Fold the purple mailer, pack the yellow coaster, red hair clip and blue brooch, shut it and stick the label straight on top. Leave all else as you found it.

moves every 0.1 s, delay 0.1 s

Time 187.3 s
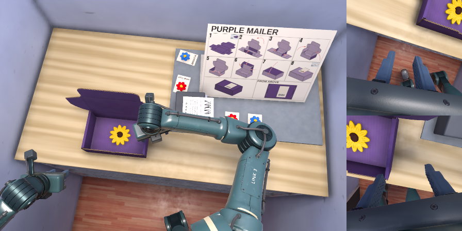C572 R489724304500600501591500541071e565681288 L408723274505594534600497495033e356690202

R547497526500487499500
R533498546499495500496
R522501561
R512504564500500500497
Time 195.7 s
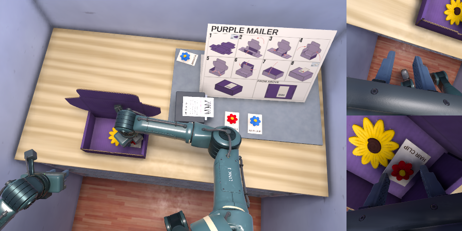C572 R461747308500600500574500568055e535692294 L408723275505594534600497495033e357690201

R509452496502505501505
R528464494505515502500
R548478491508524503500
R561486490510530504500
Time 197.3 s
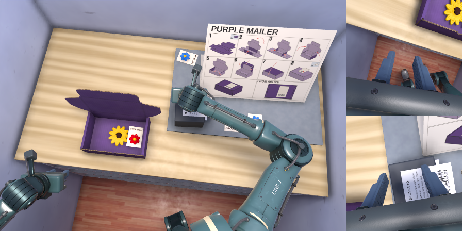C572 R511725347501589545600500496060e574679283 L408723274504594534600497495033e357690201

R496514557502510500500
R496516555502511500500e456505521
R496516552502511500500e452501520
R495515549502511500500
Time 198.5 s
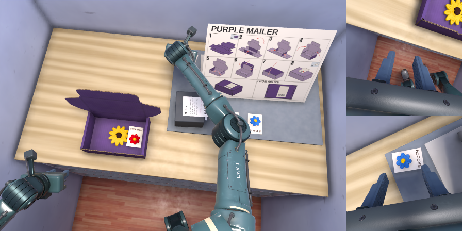C572 R508736389515587548595500470060e538682297 L408723274505594534600497495033e357690201

hold
hold
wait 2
Re501501501 L500499500e499500501
Re502503501 Le498502503
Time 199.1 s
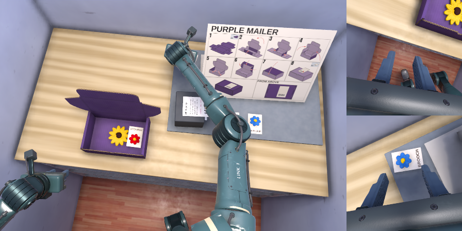C572 R508736388515587548595500470060e538682297 L408723274505594534600497495033e356690202

R500499500e503506501 Le498505503
Re502508501 Le499507504
Re502509501 Le499509505
Re503511502 Le499511506
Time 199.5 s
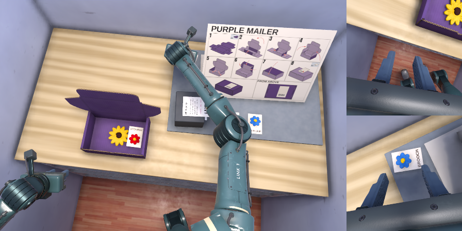C572 R508736388515587548595500470060e539684298 L408722274504594534600497495033e356691203

Re503512502 Le499512507
Re503513502 Le499512507
R500499500e502513502 L501499500500499500500e500513508
Re502512502 Le500513508
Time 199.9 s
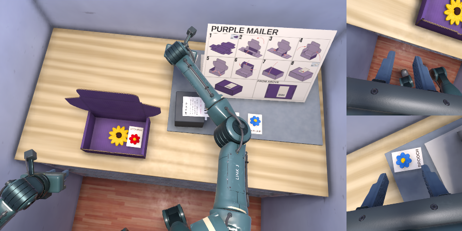C572 R508736388515587548595500470060e540689298 L408723274504594534600497495033e356696205

Re502512502 Le500512507
Re501512502 Le500512507
R500500499e501513502 Le500511507
Re500512502 Le500511507
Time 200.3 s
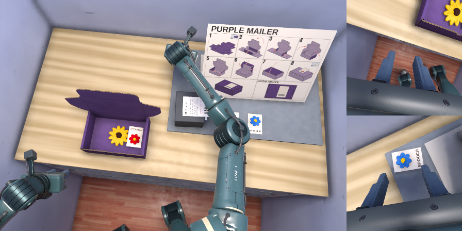C572 R508736388515587548595500470060e541696299 L408722274504594534600497496033e356702209

R500500500e500510502 Le500509506
Re499508501 L500501500e500508505
R500501500e500507501 Le500507503
Re499505501
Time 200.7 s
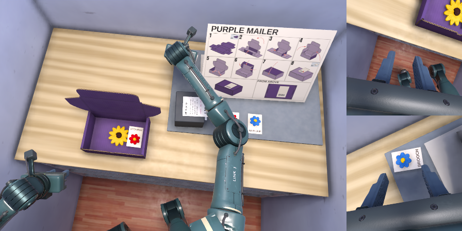C572 R508736388515587548595500470060e541699300 L408723274504594534600497496033e356705211

hold
hold
hold
hold
R502513509
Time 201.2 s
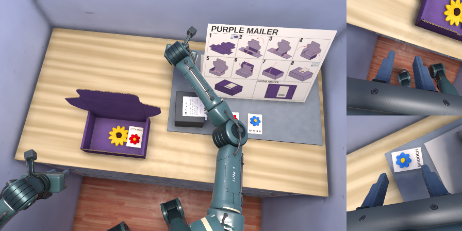C572 R508736388515587548595500470060e541700300 L408722274504594534600497496033e356706212

R504526519
R505533524
R505530522
R503523514
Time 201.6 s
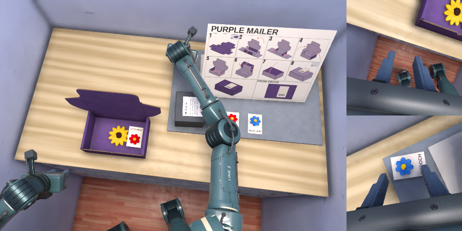C572 R510746396515587547595500470060e530701301 L408723274504594534600497496033e356706212

R501517506
R500514502
R501513501
R500508500
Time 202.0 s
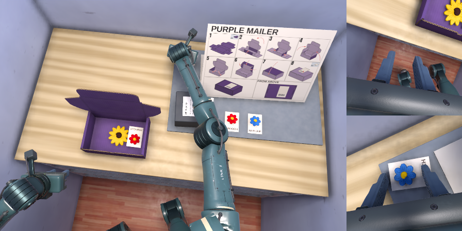C572 R510752398515587548595500470060e526701301 L408723274504594534600497496033e356706212

R500503500
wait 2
R500502500
R500504500
R500506500
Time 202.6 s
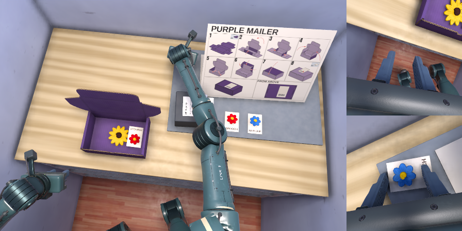C572 R510754398515586548595500470060e526702301 L408723274504594534600497496033e356706212

R500501500
hold
hold
hold
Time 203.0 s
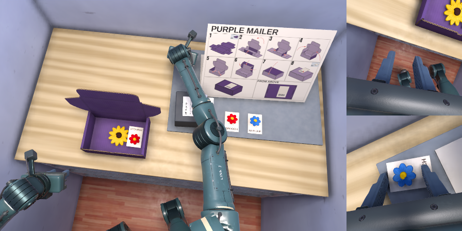C572 R510754398515587548595500470060e526702301 L408723274504594534600497496033e356706212

hold
hold
R500500500
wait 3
R500500501500500500496
hold
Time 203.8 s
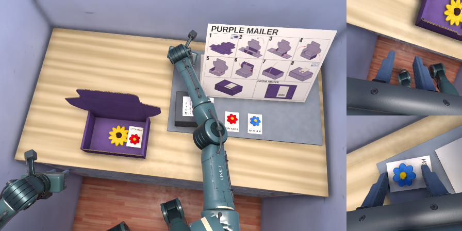C572 R510754398515587548595500470060e526702301 L408723274504594534600497496033e356706212

R500500500500499500496
R500500500
R500500500500500500496
hold
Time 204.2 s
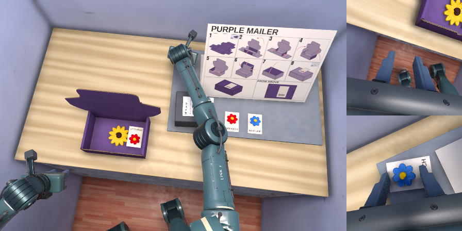C572 R510754398515587548596500471049e526702301 L408723274504594534600497496033e356706212

R499500500500500500496
R500500500
R500500500500500500496
hold
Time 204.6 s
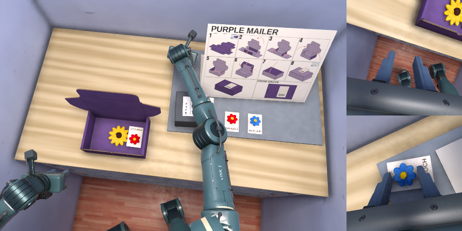C572 R510754398515587548596500471043e526702301 L408723274504594534600497496033e356706212

R500500500500500500496
hold
R500495500500500500496
R500487500
R499478496500500500496
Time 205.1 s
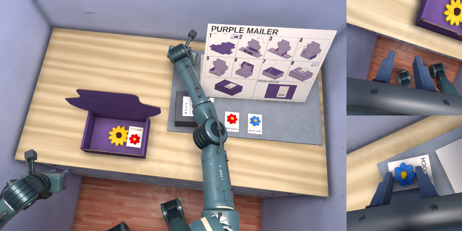C572 R510753398515587548596500471040e526702301 L408723274504594534600497496033e356706212

R496472487
R494469479500500500496
R493468474
R495475479499500500496
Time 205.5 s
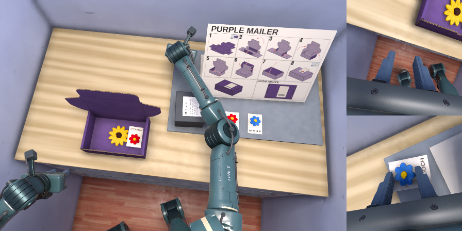C572 R508741392515586548596500471038e535701300 L408723274504594534600497496033e356706212

R497487489
R499497497500500500506
R500500500
R500500500500500500506
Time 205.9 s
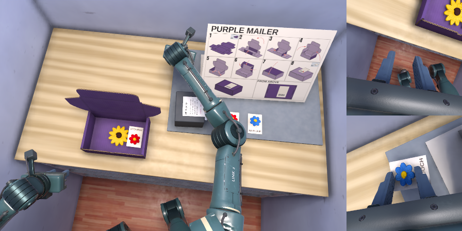C572 R507736388515586548596500471036e540701300 L408723274504594534600497496033e356706212

R499496489499498500500
R499490469499493500506
R501484451499489500500e547503487
R502482441498486500500
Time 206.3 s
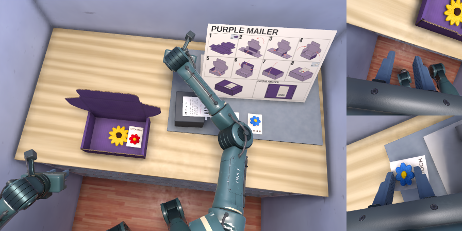C572 R507733380512587548597500477035e546702298 L408723274504594534600497496033e356706212

R501482436497485500506
R502484434496484500500
R503487434496483500500
R504491433495480499506
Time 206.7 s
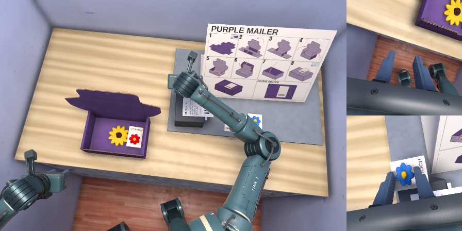C572 R508725351500588547600500502034e569702288 L408723274504594534600497496033e356706212

R504495433495479499500
R500497433495478499500
R495498433496476499500e528485476
R487499436498475499506
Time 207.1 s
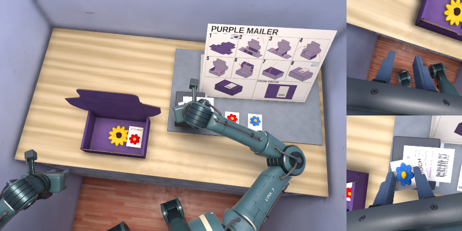C572 R508723323487591539595499533033e583697278 L408723274504594534600497496033e356706212

R480501441499474500500
R467502453498475500500
R454502468498476500500
R439503486499478499500
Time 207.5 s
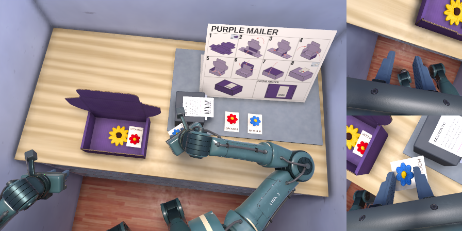C572 R499724304476592532580500560032e584696277 L409723274504594534600497496033e356706212

R429504499499479499500
R424504506499480500500e429514537
R423503507499481500500e430508529
R423503508500481500506e431502522
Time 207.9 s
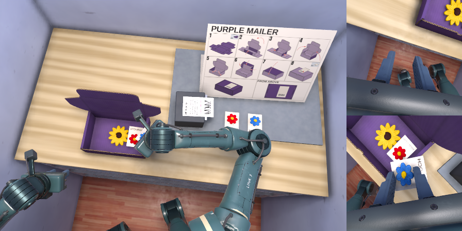C572 R470725304469592522559500581032e559705293 L408723274504594534600497496033e356706212

R426507508500482500500
R439516508500486500500
R455527508500491500500
R469539509500495501500
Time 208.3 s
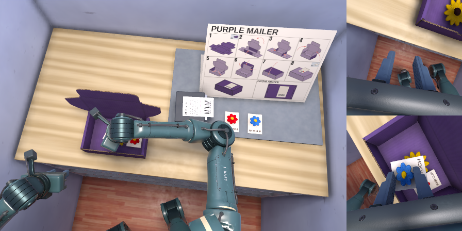C572 R440732307466593513537500593032e529707299 L408723274504594534600497496033e356706212

R478545510
R482541509
R483535507
R487528506
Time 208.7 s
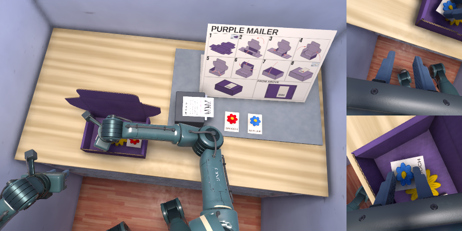C572 R431749310465593513536501593032e524714297 L408723274504594534600497496033e356706212

R493521504501501500516
R497511502
R499504501500500500500
hold
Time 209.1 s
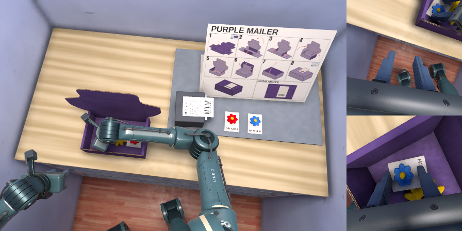C572 R429754311465593514536500593048e522717296 L408723274504594534600497496033e356706212

R502495499
R508478496
R513460494
R516451494
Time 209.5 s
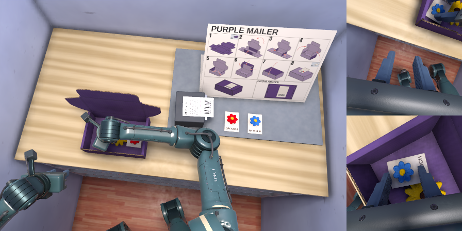C572 R432746309465593513536500593048e524714297 L408723274504594534600497496033e356706212

R516453492500502500496e509478507
R514459484501507502500
R512468476502515504496
R510477467503523506500
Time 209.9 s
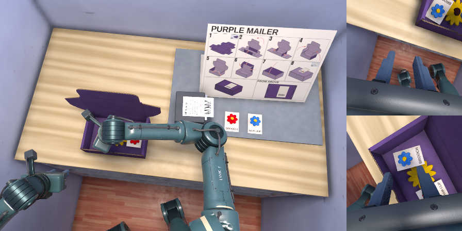C572 R438729303464591519546500589040e527707299 L408723274504594534600497496033e356706212

R509484465503525506496
R505492477502516504500
R501498492
R500501500
